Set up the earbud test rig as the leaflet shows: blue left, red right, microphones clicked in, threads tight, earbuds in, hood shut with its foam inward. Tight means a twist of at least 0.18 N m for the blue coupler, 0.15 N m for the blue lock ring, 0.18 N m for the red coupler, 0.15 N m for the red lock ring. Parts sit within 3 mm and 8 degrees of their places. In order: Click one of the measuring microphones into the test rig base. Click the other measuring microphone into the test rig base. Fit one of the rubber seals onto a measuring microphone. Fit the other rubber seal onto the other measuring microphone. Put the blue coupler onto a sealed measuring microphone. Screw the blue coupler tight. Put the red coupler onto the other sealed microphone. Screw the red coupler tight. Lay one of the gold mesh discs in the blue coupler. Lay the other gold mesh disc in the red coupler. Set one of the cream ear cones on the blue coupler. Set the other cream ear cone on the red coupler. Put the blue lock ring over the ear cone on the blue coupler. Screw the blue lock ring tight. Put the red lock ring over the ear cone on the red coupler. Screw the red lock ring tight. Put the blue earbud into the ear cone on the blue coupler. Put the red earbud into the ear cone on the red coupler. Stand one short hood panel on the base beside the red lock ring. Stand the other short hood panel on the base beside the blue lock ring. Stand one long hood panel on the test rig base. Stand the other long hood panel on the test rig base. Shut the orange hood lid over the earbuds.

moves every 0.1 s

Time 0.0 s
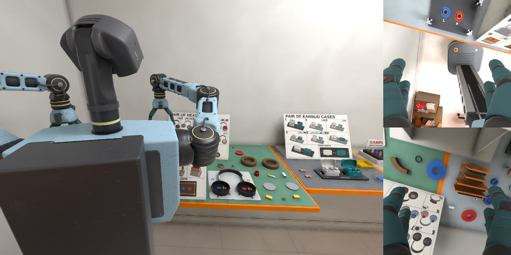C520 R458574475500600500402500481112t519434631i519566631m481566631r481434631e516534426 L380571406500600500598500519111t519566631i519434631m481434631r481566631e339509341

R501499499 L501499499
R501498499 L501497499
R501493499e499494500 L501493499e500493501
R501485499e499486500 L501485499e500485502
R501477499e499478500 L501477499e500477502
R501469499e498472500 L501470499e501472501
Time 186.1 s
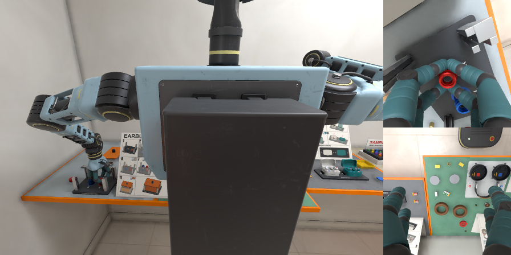C520 R608551411500600500400500504112t519434631i519566631m481566631r481434631e644517347 L387638432505600500442503418000t519506630i519495630m481495630r481506630e395535374

L502499500504576502500t499490495i500517491m500515491r500484491
L502499500504577502500m500515492
L502499500504577502500
L501499500504577502500r500484492
L501499499503577502500
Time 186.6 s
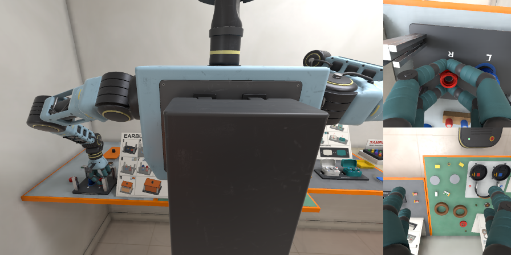C520 R608551411500600500400500504112t519434631i519566631m481566631r481434631e644517347 L387638432505600500400505509000t519505629i519495630m481497629r481505629e395535373

L500499500503576502500
L500499500503576502500
L500499501504576501500
L501499501504576501500e500498501
L501499501504576501500
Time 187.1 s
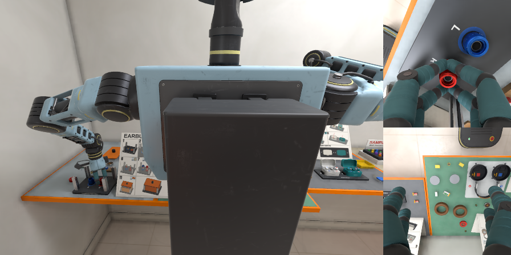C520 R608551411500600500400500504112t519434631i519566631m481566631r481434631e644517347 L387638432505600500457503590000t519505629i519495630m481497628r481505630e395536373

L501499501504576502500
L501499501504577502500
L502499501504577501500
L502499501504577501500
L502499501504576501500
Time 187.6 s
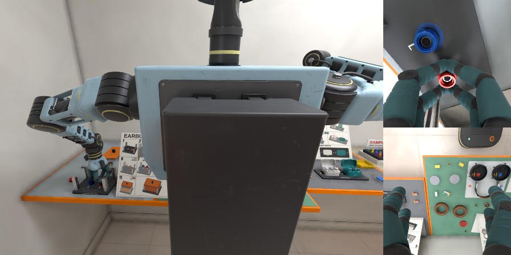C520 R608551411500600500400500504112t519434631i519566631m481566631r481434631e644517347 L387638432505600500556498583000t519503628i519495630m481498628r481505630e395535373

L502499501504576501500
L502499500504576501500
L502499500504576501500
L502499500504576502500
L502499500504576502500
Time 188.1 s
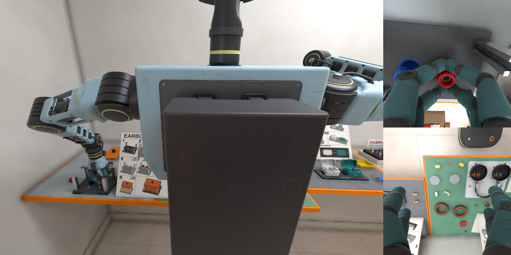C520 R608551411500600500400500504112t519434631i519566631m481566631r481434631e644517347 L387638432505600500600495494000t519504628i519493631m481497628r481504629e395536373

L501499500504577501500e500498501
L501499500504577501500
L501499501504577501500
L502499501503564501500
L502499501502542501500
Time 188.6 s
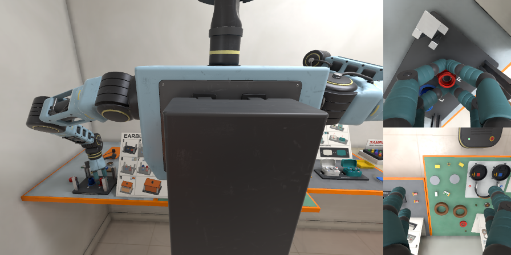C520 R608551411500600500400500504112t519434631i519566631m481566631r481434631e644517347 L387638432505600500547498412000t519504629i519493631m481499628r481505630e395536373

hold
hold
hold
hold
hold
L502499501500499500500t500495498i500513493m500505497r500489494
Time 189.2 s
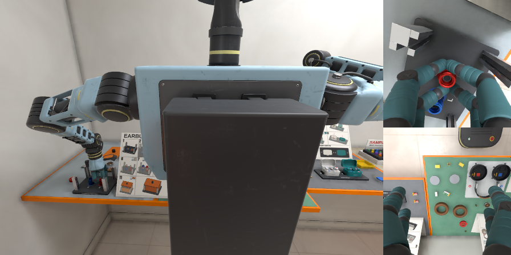C520 R608551411500600500400500504112t519434631i519566631m481566631r481434631e644517347 L387638432505600500530498405000t519504629i519493631m481499627r481506630e395536373

L502499501500498500500t500502501i500503498m500496502r500499499
L502499501500494500500t500507502i500495500m500489504r500505501
L502499501499476499500t500507502m500489504r500507501
L502499501498456499500m500488504r500508502
L502500500497439499500t500503501m500490503
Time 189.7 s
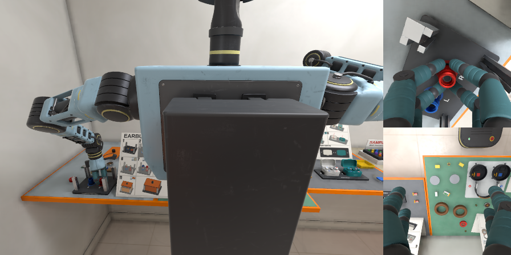C520 R608551411500600500400500504112t519434631i519566631m481566631r481434631e644517347 L387638432505600500548497412005t519511631i519489631m481490631r481511631e395536373

L502500500497432499500r500504501
L502500499497429499500r500501500
L501499499497429499500m500501500r500499500
L501499499497429499500m500503499
L501499499497429499500
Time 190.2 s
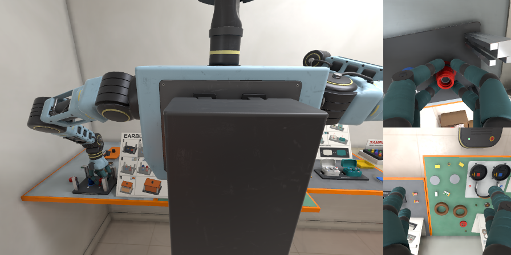C520 R608551411500600500400500504112t519434631i519566631m481566631r481434631e644517346 L387638433505600500599495487007t519512631i519489631m481485632r481513631e395536373

L501499499497429499500e499497502
L500499499497429499500
L500499500497428499500m500501500
L500500500496428498500
L501499499496429499500i500499501
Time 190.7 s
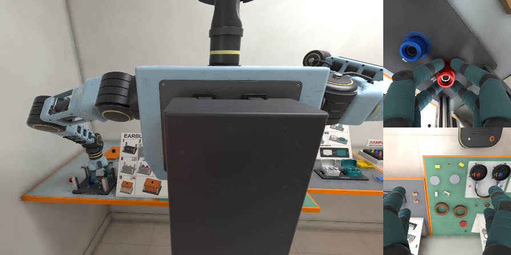C520 R608551411500600500400500504112t519434631i519566631m481566631r481434631e644517347 L387638433505600500566497575007t519512631i519488631m481487631r481512631e395535373

L501499499497429499500
L502499499497429499500
L501499500497429499500
L501500500496429498500
L500499500496429498500
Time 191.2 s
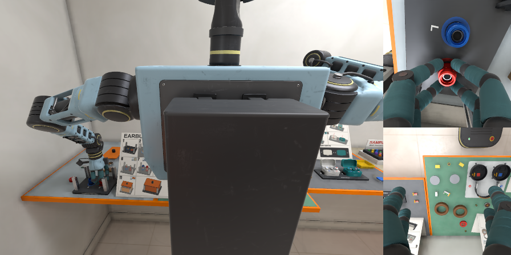C520 R608551411500600500400500504112t519434631i519566631m481566631r481434631e644517347 L387638432505600500476501597009t519513631i519487632m481488631r481512631e395535373

L501499500497429498500
L501499499497429499500
L501499499497429499500
L501499499496428499500
L501499499496428499500t500499500e499498503
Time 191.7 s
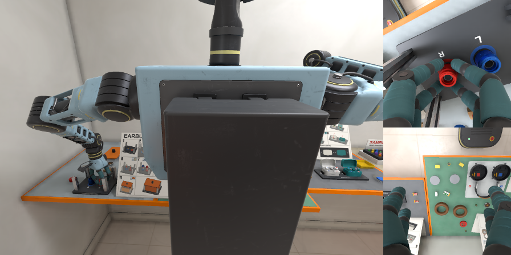C520 R608551411500600500400500504112t519434631i519566631m481566631r481434631e644517346 L387638432505600500407505535008t519513631i519488632m481488631r481512631e395535373

L501500499496428499500
L501499500497429499500
L500499500497433499500
L500499499498451499500
L501500500499471499500m500499500
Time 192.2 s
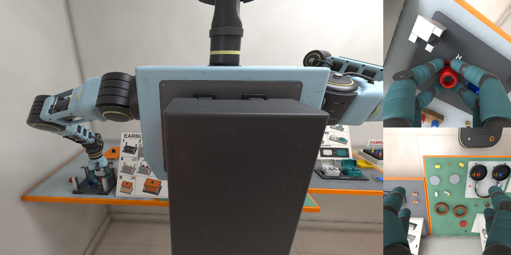C520 R608551411500600500400500504112t519434631i519566631m481566631r481434631e644517347 L387638432505600500415504447008t519512631i519488632m481488631r481512631e395535374

hold
hold
hold
hold
Lt500494500i500506500m500505500r500499500
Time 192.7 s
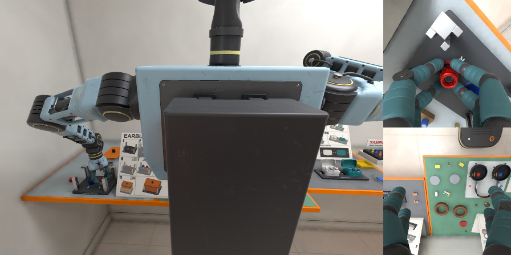C520 R608551411500600500400500504112t519434631i519566631m481566631r481434631e644517347 L387638432505600500422504438008t519512631i519488632m481488631r481512631e394535373

L500499499500501500500
L501499499500502500500t500494500i500506500m500505500
L501499499500506500500t500498499i500503499
L501499499501523501500t500490494i500516491m500515492r500484492
L501499499502543501500t500481488i500529481m500527482r500471483
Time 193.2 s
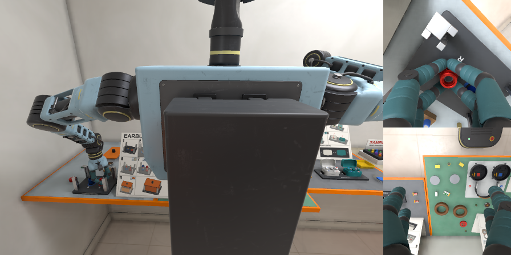C520 R608551411500600500400500504112t519434631i519566631m481566631r481434631e644517347 L387638432505600500417504444000t519506631i519494631m481494631r481510631e394535373

L501499499503560501500t500484490i500525484m500523485r500474485
L501499499503568501500t500483491i500526484m500520487r500478487
L501499499503571502500t500481489i500529480m500523484r500474484
L501499500504571502500t499479488i500532477m500526481r500471481
L501499500504571502500t499477485i500535473m500529477r500468476
